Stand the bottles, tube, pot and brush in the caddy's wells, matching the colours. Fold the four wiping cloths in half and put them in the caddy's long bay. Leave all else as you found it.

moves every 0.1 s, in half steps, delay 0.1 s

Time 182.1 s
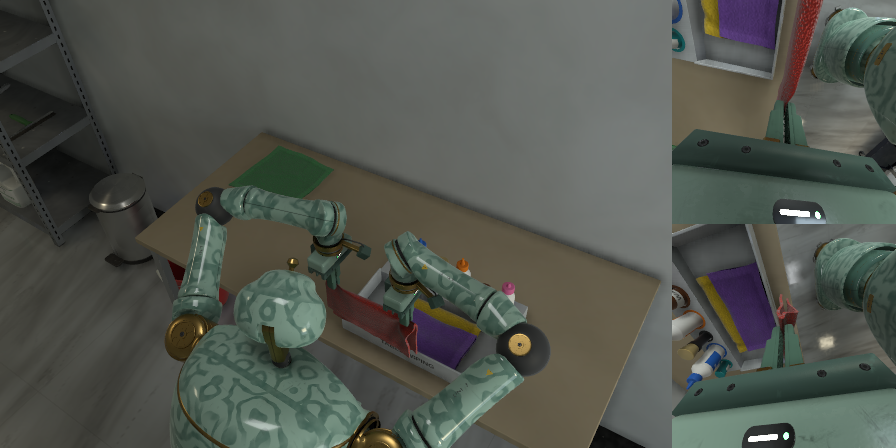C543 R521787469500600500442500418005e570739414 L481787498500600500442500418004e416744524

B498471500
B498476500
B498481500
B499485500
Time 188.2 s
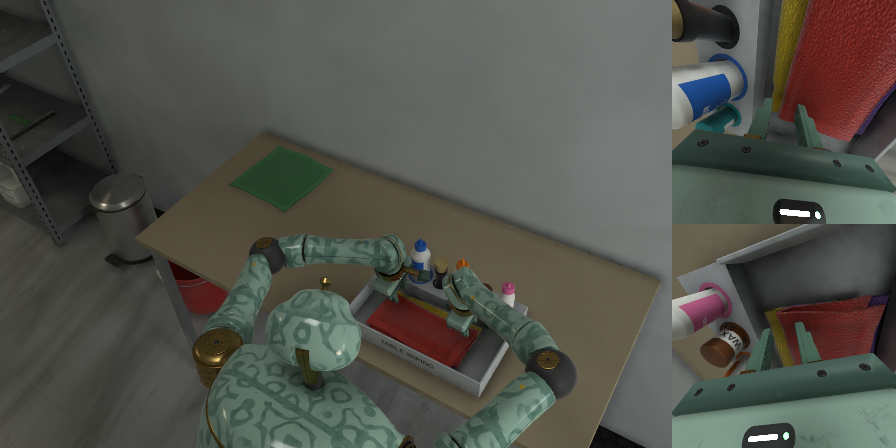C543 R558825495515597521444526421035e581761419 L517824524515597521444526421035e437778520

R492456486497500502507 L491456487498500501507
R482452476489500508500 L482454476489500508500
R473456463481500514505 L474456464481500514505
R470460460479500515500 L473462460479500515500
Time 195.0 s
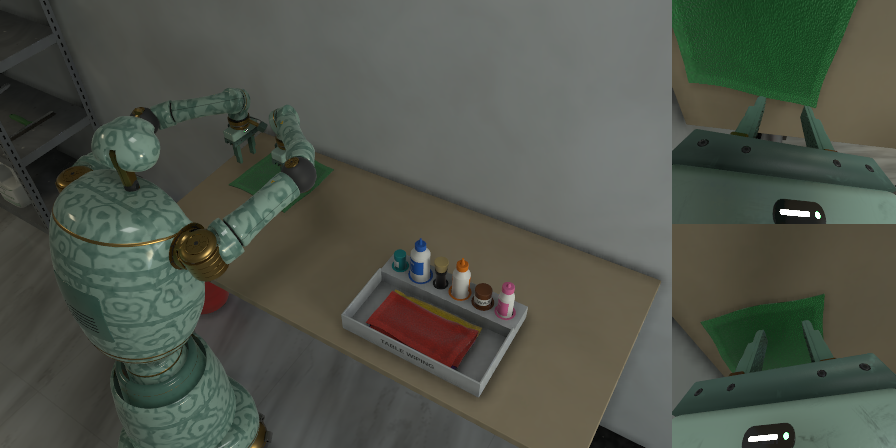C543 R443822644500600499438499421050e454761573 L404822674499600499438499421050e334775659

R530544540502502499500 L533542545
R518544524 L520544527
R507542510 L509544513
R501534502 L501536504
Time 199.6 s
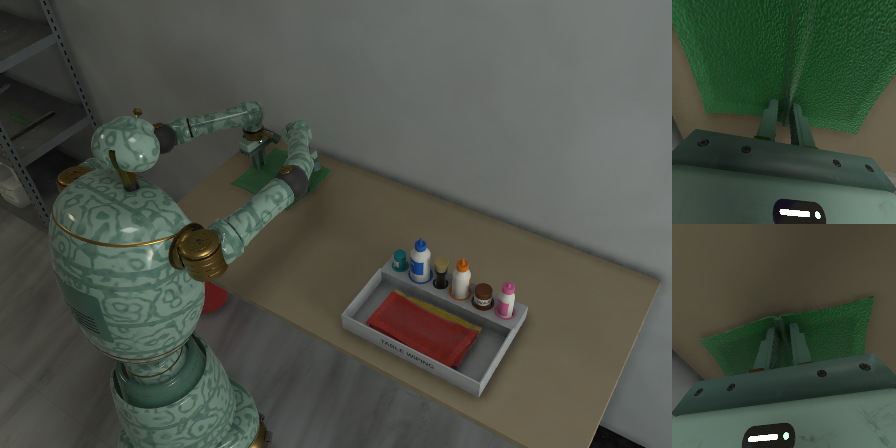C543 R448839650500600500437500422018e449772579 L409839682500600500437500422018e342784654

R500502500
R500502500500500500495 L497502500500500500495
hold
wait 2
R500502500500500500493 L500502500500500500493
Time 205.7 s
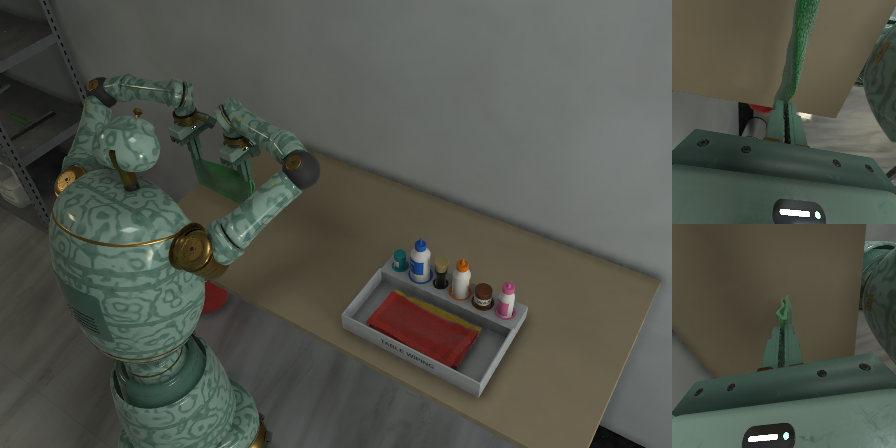C543 R414787603500600500441500419004e462738549 L373787632500600500441500419004e308744660

hold
hold
hold
hold
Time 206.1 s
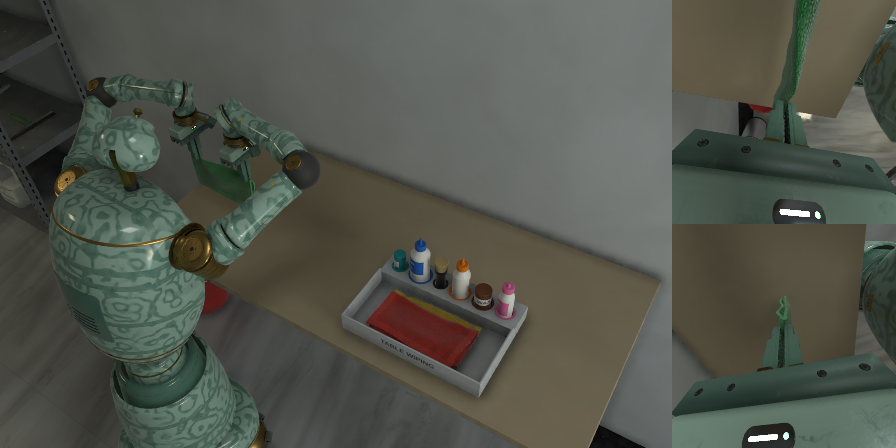C543 R414787603500600500441500419004e462738549 L373787632500600500441500419004e308744660

hold
hold
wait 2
B500498500
B499495500
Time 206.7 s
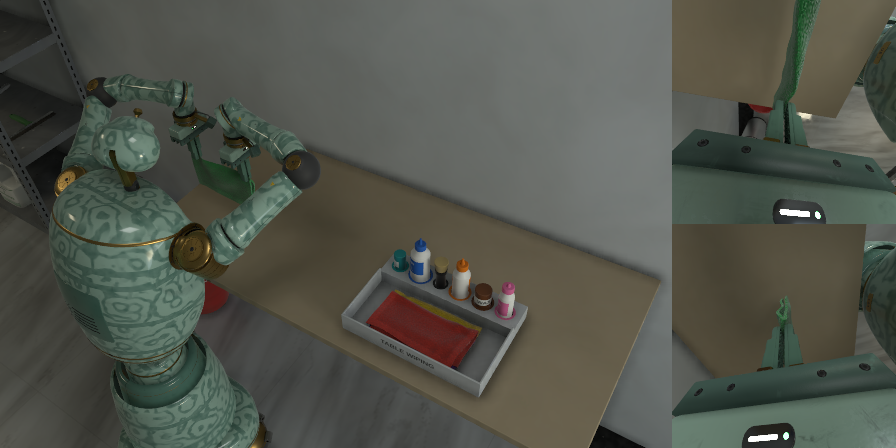C543 R414787603500600500441500419004e462738549 L374787632500600500441500419004e308744660

B497491500
B496486500
L500498497 B495482500
B494478500
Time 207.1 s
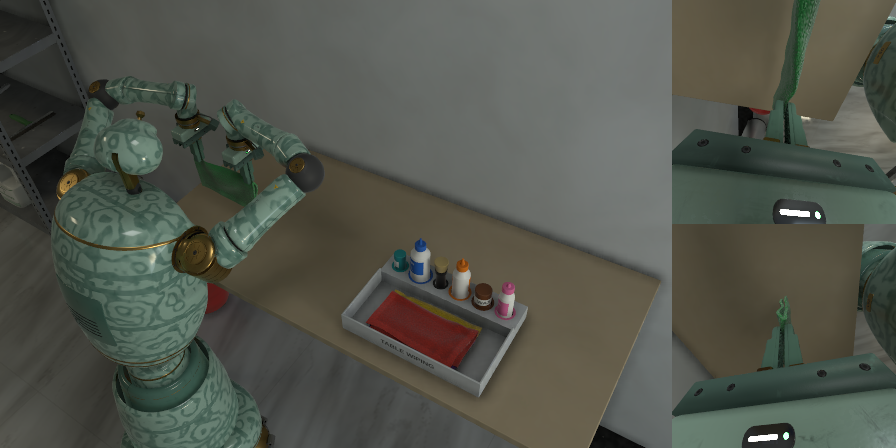C543 R418787599500600500441500419004e466738545 L377787627500600500441500419004e312744655

B493474500
B492471500
B491467500
B490464500
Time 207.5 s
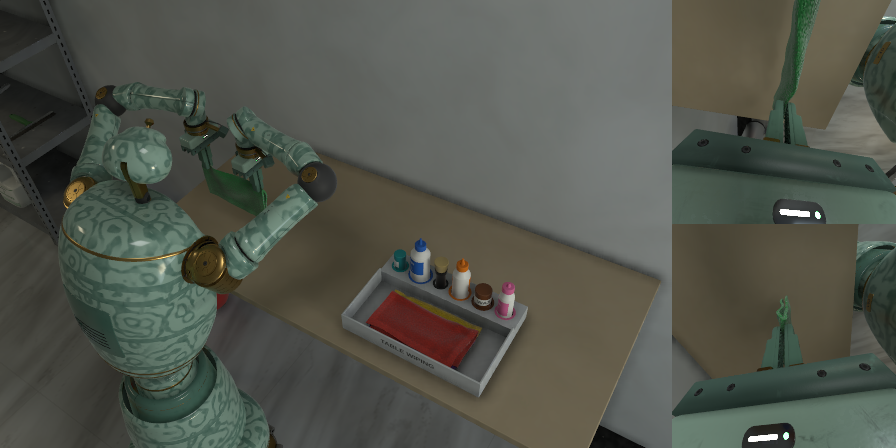C543 R426787588500600500441500419004e474738534 L386787617500600500441500419004e320744645

B489460500
B488457499
R500500497 B487454499
B487452500
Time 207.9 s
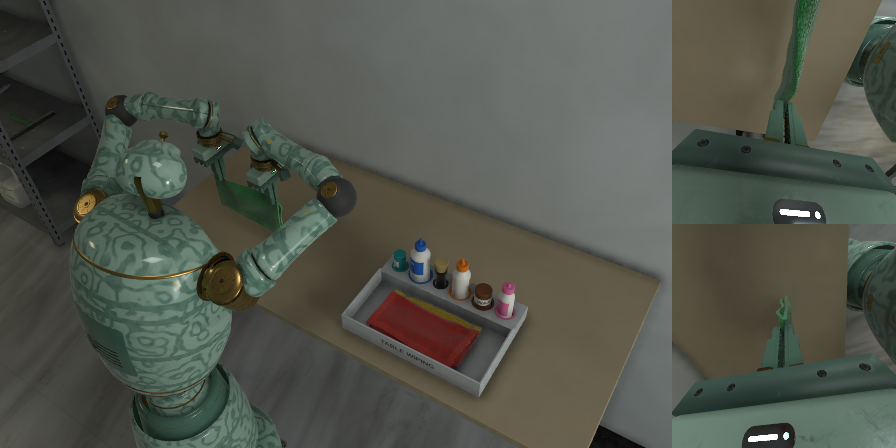C543 R439787573500600500441500419004e486738519 L398787602500600500441500419004e333744630

B487450500
B486448500
B485445500
B484444500
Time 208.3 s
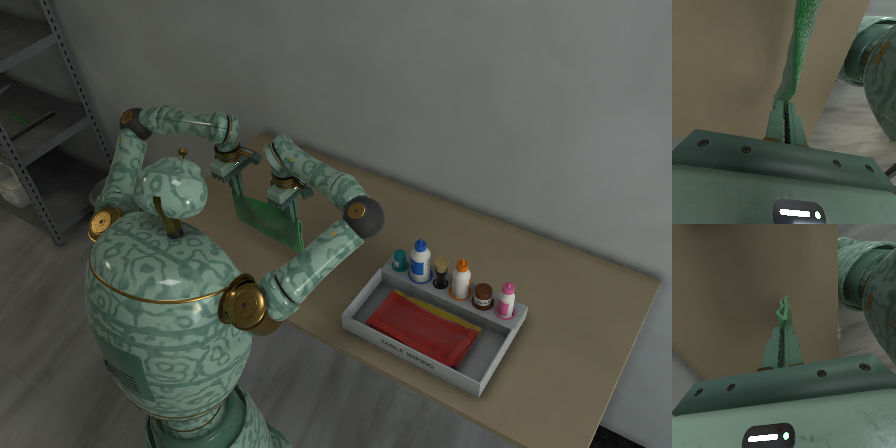C543 R454788555500600500441500419004e502738500 L414787584500600500441500419004e348744611

B484443499
B484442499
B484441500
B484441500
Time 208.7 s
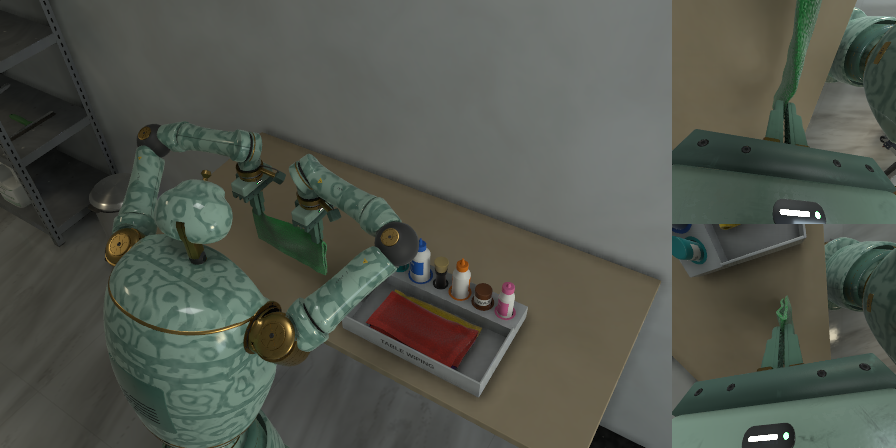C543 R471788534500600500441500419004e519738479 L431787563500600500441500419004e365744591

B484441500
B484442500
B484442500
B484443499
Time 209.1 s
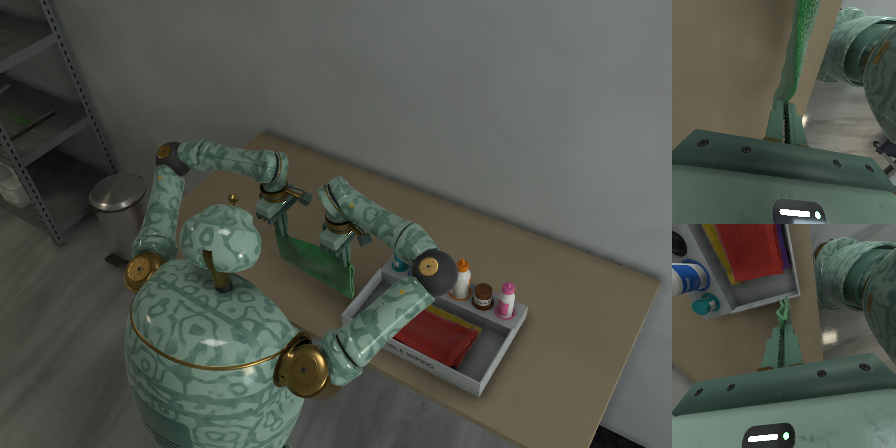C543 R488788513500600500441500419004e536738459 L448787542500600500441500419004e382744570

B485444499
B486446500
B486448500
B486449500
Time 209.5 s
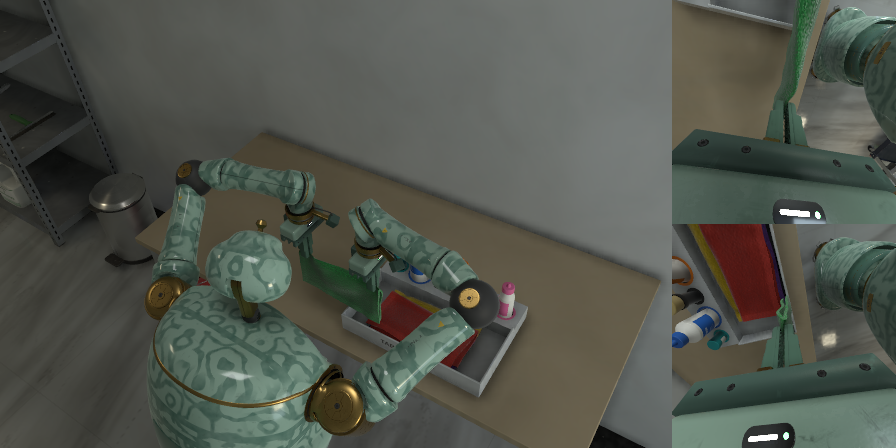C543 R504788493500600500441500419004e552738439 L464787522500600500441500419004e398744550

B487451500
B487454500
B488458499
B489461500
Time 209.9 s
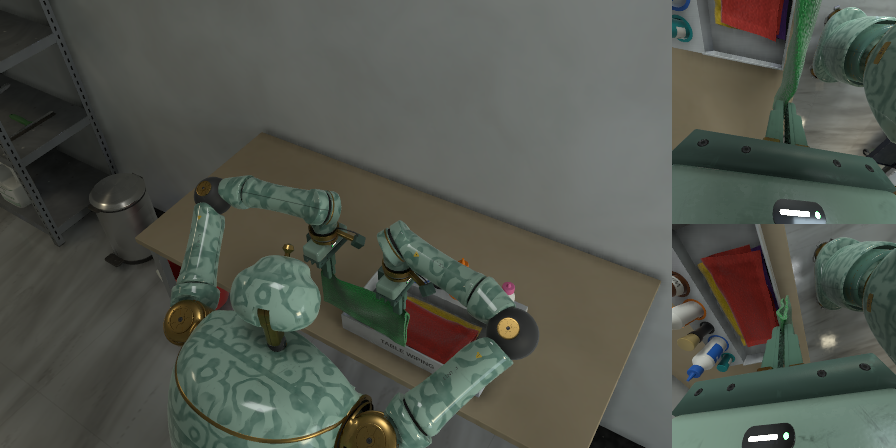C543 R518788476500600500441500419004e565738422 L478787505500600500441500419004e412744534

B490464500
B491467500
B492471500
B493474500
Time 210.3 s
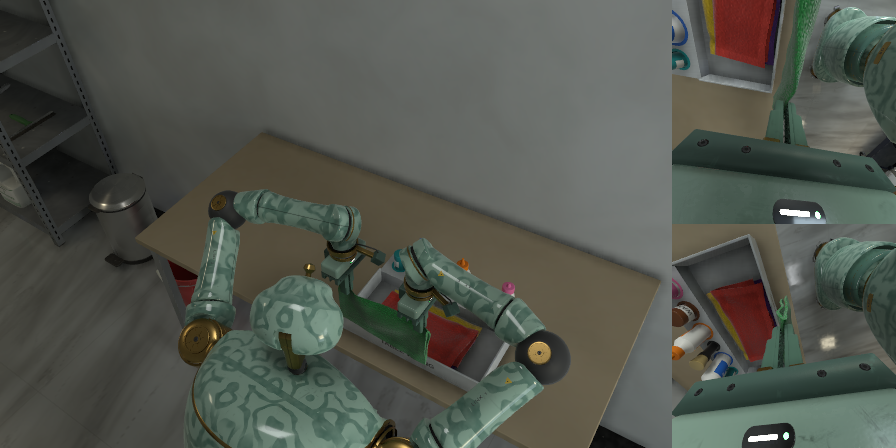C543 R527788464500600500441500419004e575738410 L487787493500600500441500419004e421744522

B494478500
B495482500
B497487500
B498491500
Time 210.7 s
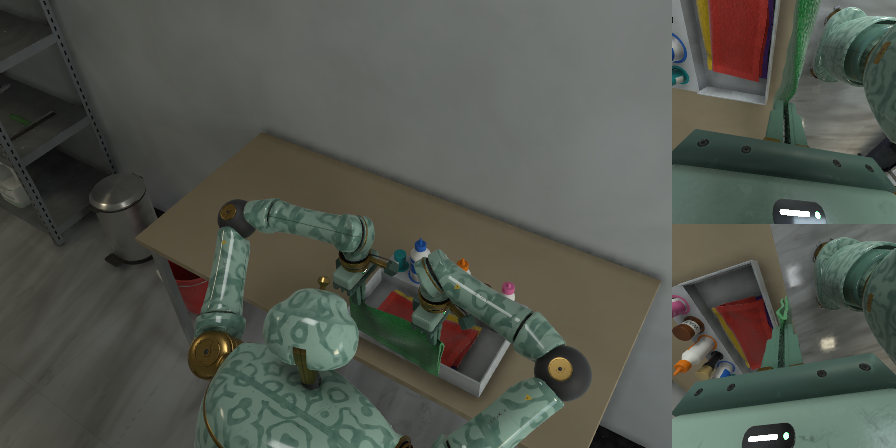C543 R533787458500600500441500419004e580738404 L493787487500600500441500419004e427744515

B498495500
hold
hold
hold
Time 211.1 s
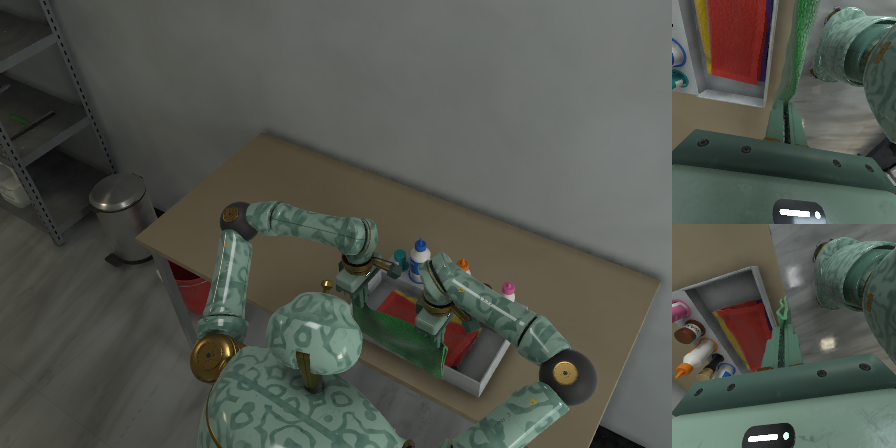C543 R533787457500600500441500419004e581738403 L493787486500600500441500419004e428744514

hold
hold
hold
hold
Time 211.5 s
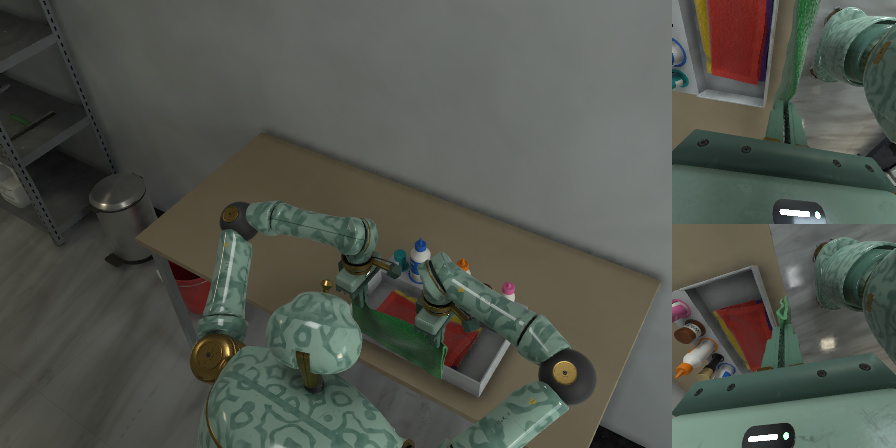C543 R533787457500600500441500419004e581738403 L493787486500600500441500419004e428744514

hold
hold
hold
hold
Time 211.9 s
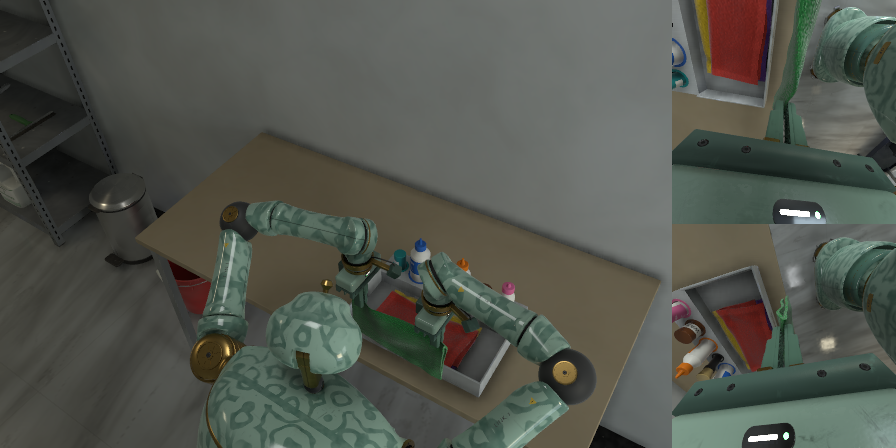C543 R533787457500600500441500419004e581738403 L493787486500600500441500419004e428744514

hold
hold
hold
hold
R498510501 L498512501
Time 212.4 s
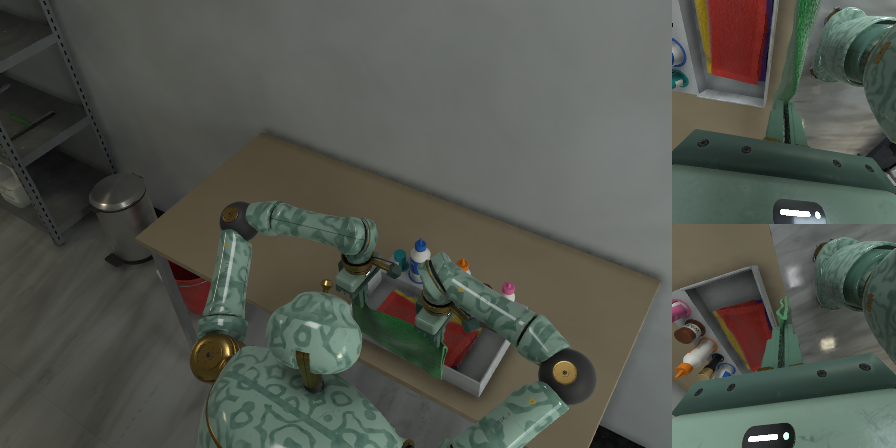C543 R533788457500600500441500419004e581738403 L493787486500600500441500419004e428744514

R498524504500498500500 L497524502500498500500
R496536508 L495536504
R495544511500498500500 L494542505500498500500
R498546511501496502500 L494546509500496500500
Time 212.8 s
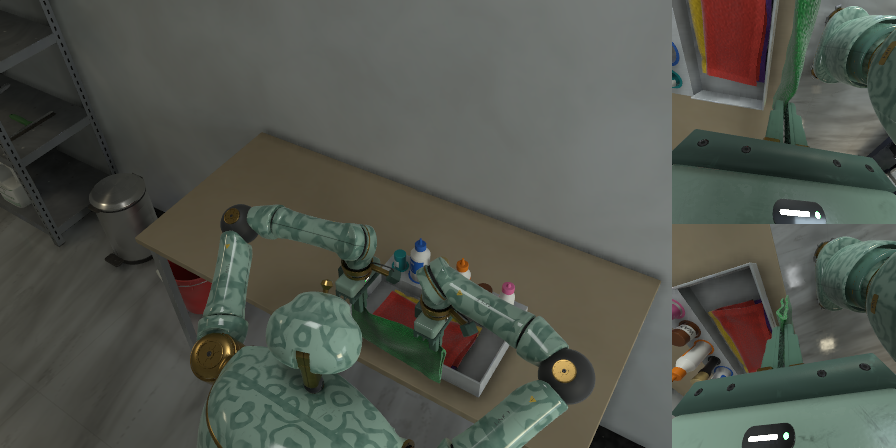C543 R533795459500600499442500419004e582742406 L492794487500600500442500419004e427749516

R501544514503496500500 L499546513
R509540523505498496500 L507542520503498498500
R517536530506498495500 L514536527506498495500
R522528533506500495500 L521528532508500494500
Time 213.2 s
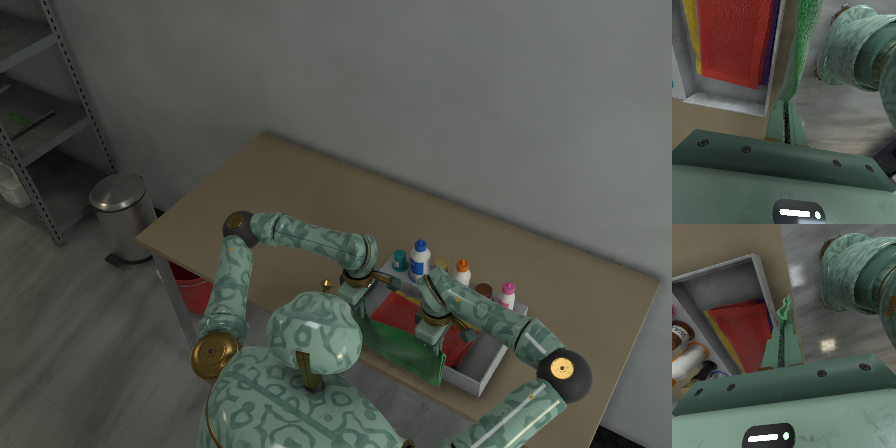C543 R535804464502600502443502418004e582747408 L494804492501600502443502418004e427756518

R526522536508500494500 L524524537508500494500
R527522537510500493500 L526520538510500493500
R527520537511500495500 L527520537510500493500
R527518537509500496500 L527520537510500493500
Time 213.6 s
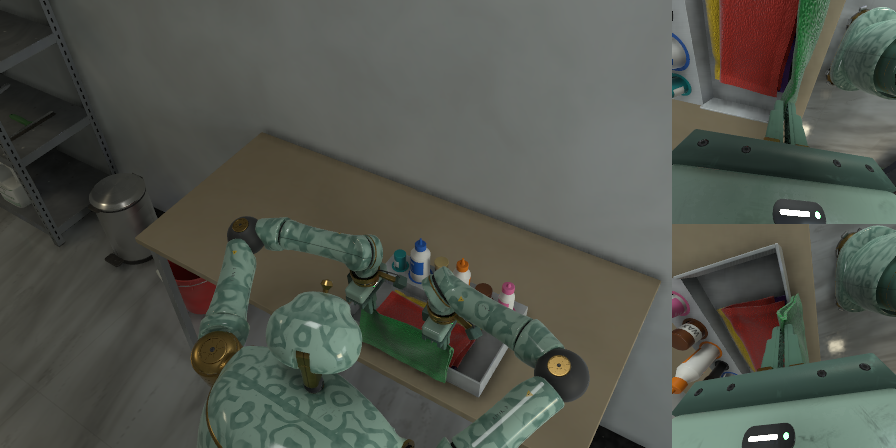C543 R541810472506600508443510418004e582750410 L500809500506600508443510418004e429762519

R528518539510500493500 L528518539510500493500
R528518539511500492500 L528518539511500495500
R528518539511500492500 L527518537511500495500e511530502
R528516539510500493500 L527518537511500492500
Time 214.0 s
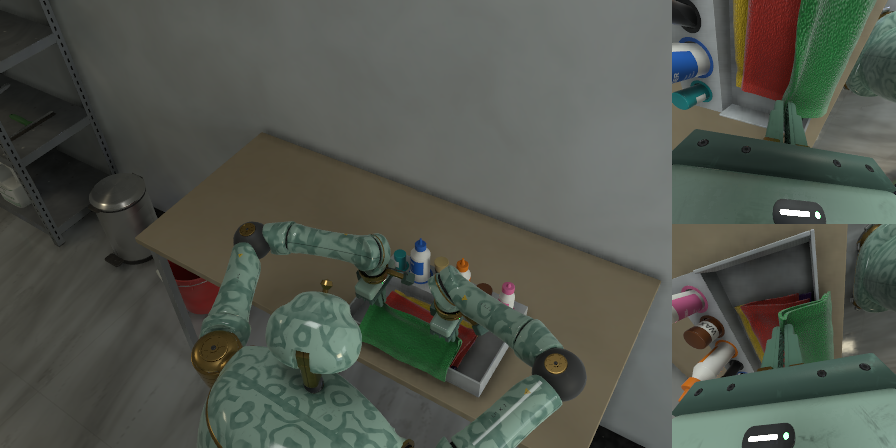C543 R547814481510598515444518419004e582752413 L506813509510598515444518419004e431767519

R528516539510500493500 L527518540511500492500
R528516539511498492500 L527516540511500492500
R527518537512500493500 L527516537510500493500
R526520536511500495500 L527520537510500493500
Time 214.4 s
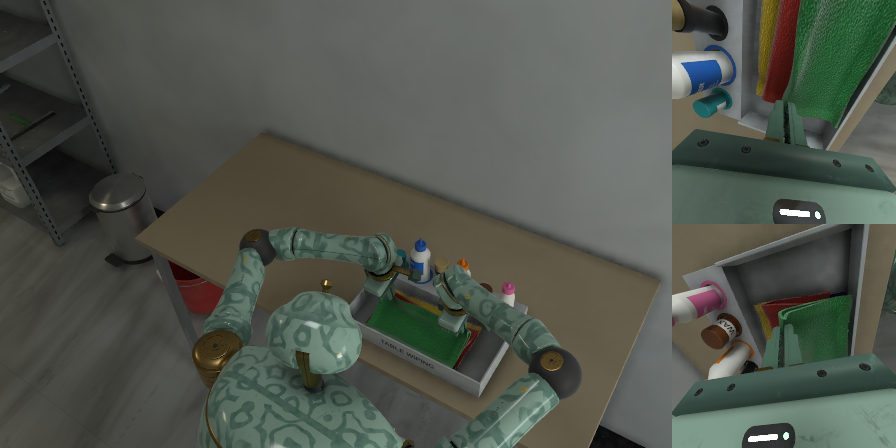C543 R553818490515596522445527421004e581756415 L513817518515596522445526421004e434773519

R526524536508500494500 L525524534510500493500
R522528531506500495500 L521528529508500494500
R518528524506500495500 L518528524506500495500
R513524518505500496500 L513524518
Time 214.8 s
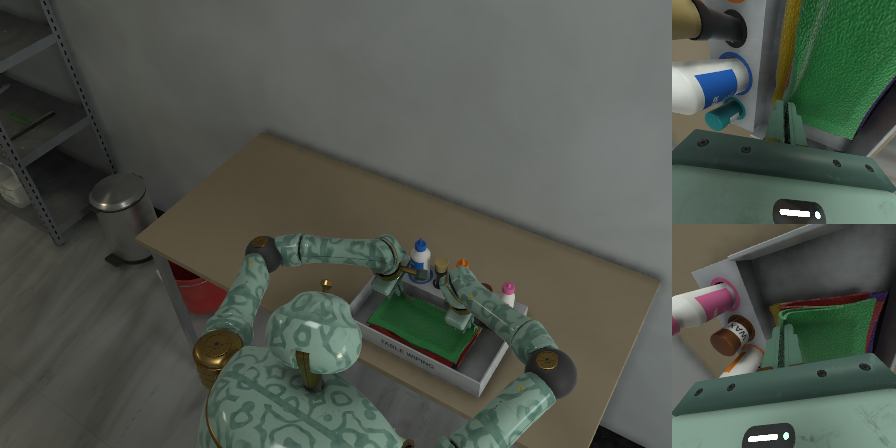C543 R559824497518595527446532422004e580760418 L518824525519595527446532422004e436779519

R509516513503500498500 L509516513503500498500
L505508506
R501500502502500499500
R500498500
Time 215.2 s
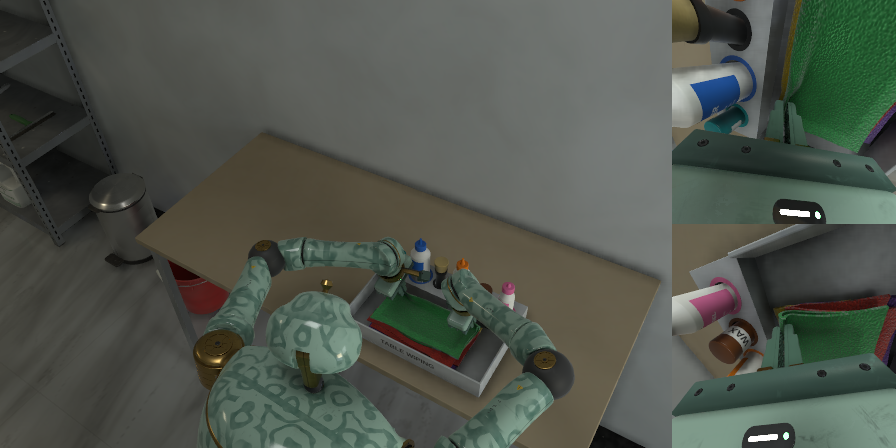C543 R560827498519594528447534422004e580762419 L519826526520594528447534422004e437781519

hold
R499498498500500500516 L499498498500500500516
hold
R500494500502500499519 L500496500502500499508
R500492500 L500492500
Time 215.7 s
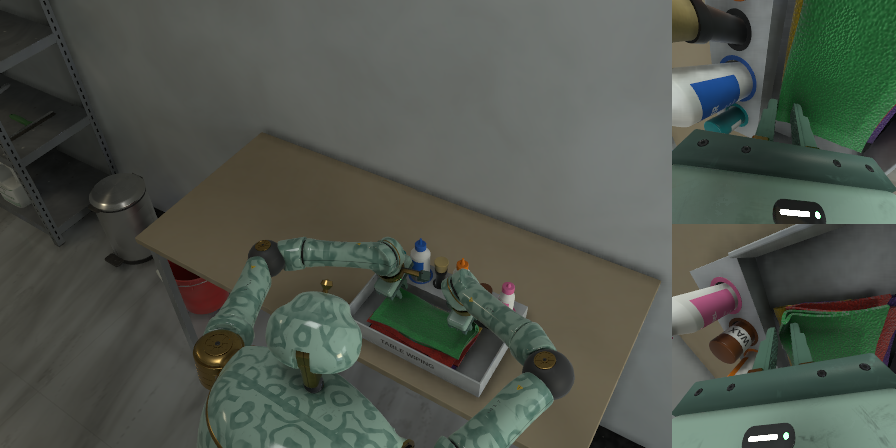C543 R560827498519594528447534422026e580761419 L519826526520594528447534422026e437781519

R499490498 L499488498
R499486498 L499486498
R499482498500500500504 L499482498500500500503
R496478495 L498478497
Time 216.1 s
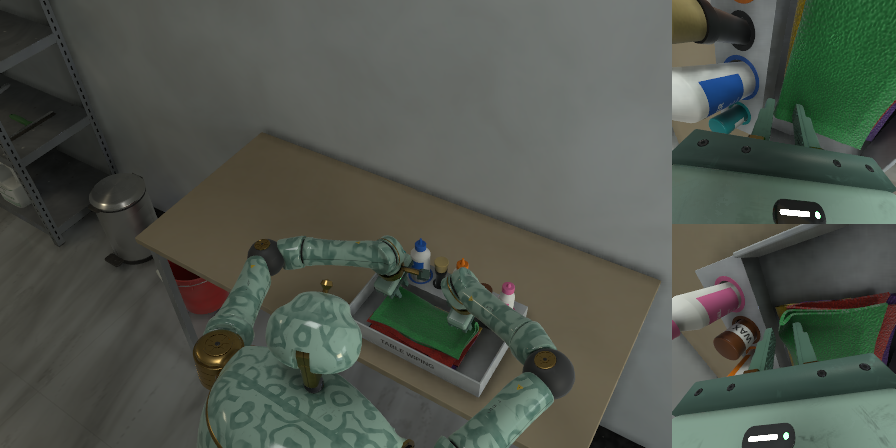C543 R560824498520594528447534423030e580760418 L519824526520594528447535423029e437779519

R494472492500500500505 L494474492500500500505
R491464484498500501500 L489466485498500501500
R488458477497500502514 L483458480497500502515
R483456463494500505500 L473458473492500506500
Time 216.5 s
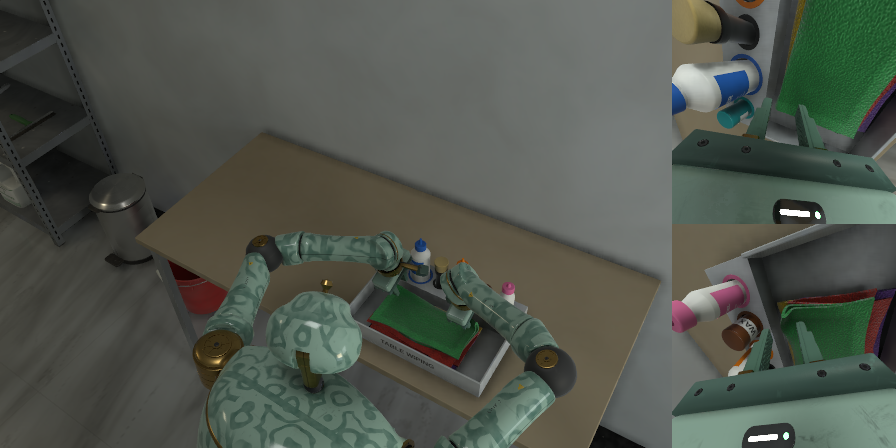C543 R559817496519594528447534422047e580755416 L518817524519594527447534422047e435774519

R476460451489502508515 L462460466489500508514
R474464444485502511500 L457462462487500509500
R474464444485502511515 L456464460485502511515
R476464443485502511500 L455464459485502511500
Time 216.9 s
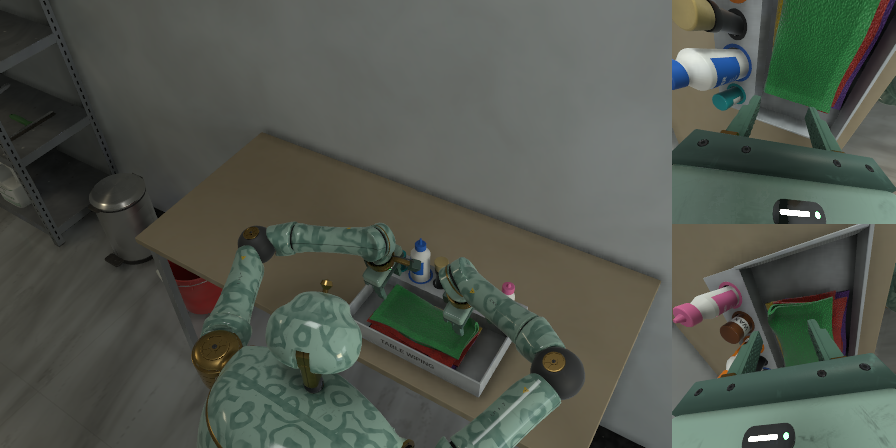C543 R554809485513597520444524421077e582750411 L509809517514597520444524420076e431766519

R475464442484500509514 L455464459485500511515
R473462443484500509500 L456464460484500512500
R474464444485502511511 L456464460484502512511
R478468449485502511500 L458466463487502509500
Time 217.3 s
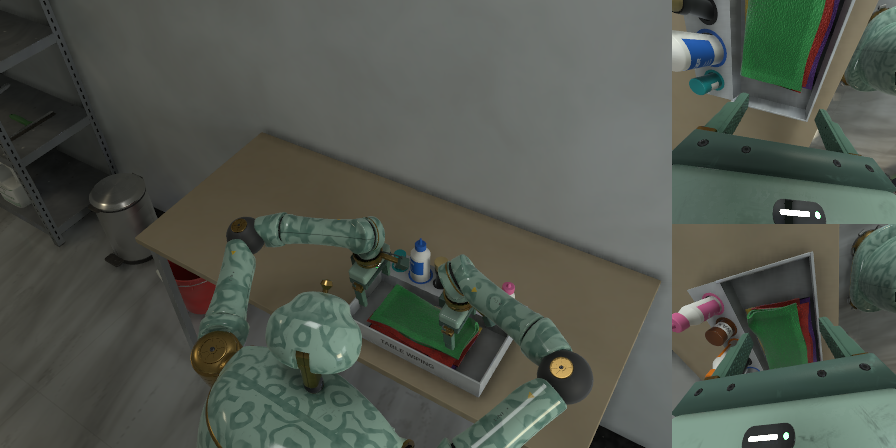C543 R548801473506599509442511419103e583745406 L500801508506599509442511419104e426758519

R480470455487500509506 L464470467489500508506
R483476463490500507500 L472476476490500507500
R488484474492502503500 L481484481492500503500
R495492486 L490492490495500504500
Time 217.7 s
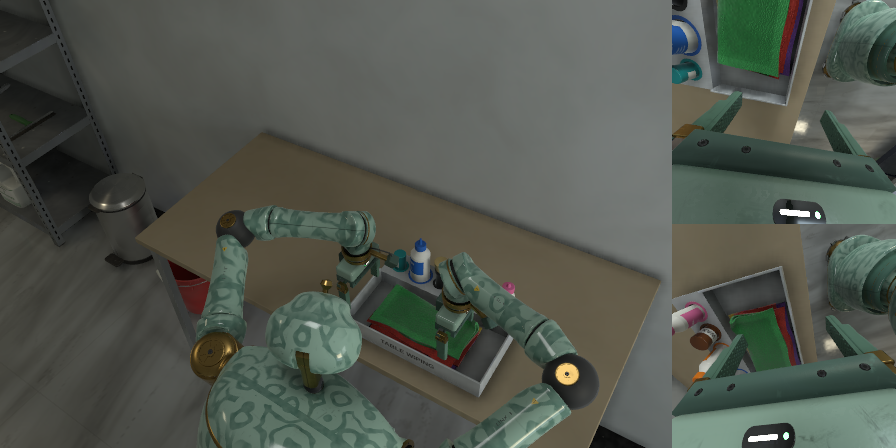C543 R544795464501600501442501419110e583742403 L492795502501600501441502419110e422753518

R496496495498500501500
hold
hold
L499498498
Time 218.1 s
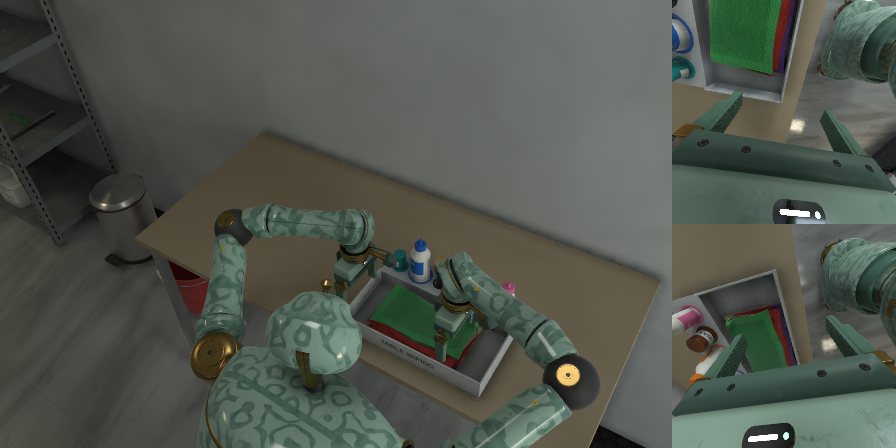C543 R544795463500600500441500419110e583742402 L492795501500600500441500419110e422752517

hold
hold
hold
hold
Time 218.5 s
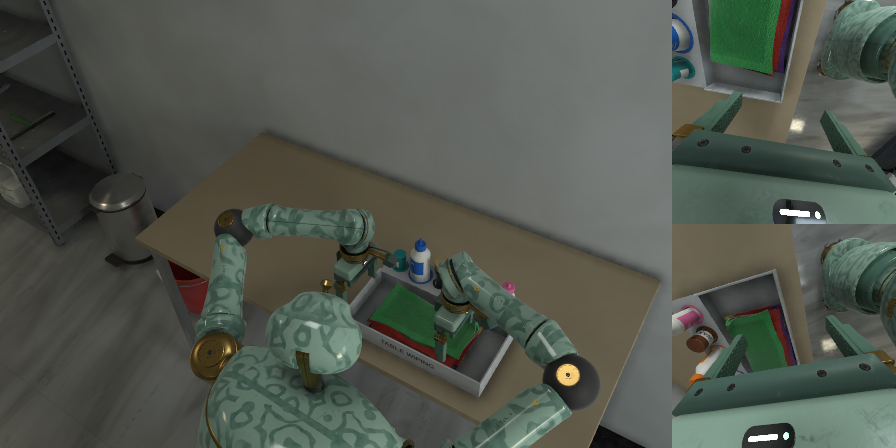C543 R544795463500600500441500419110e583742402 L492795501500600500441500419110e422752517

hold
hold
hold
hold
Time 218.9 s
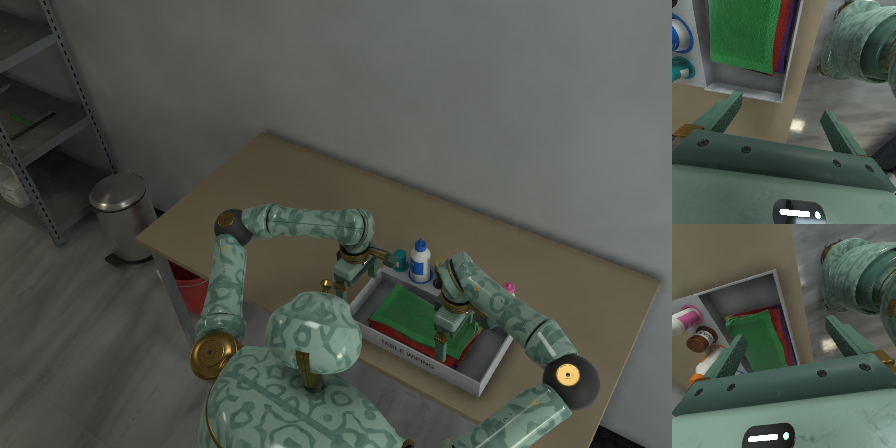C543 R544795463500600500441500419110e583742402 L492795501500600500441500419110e422752517

done
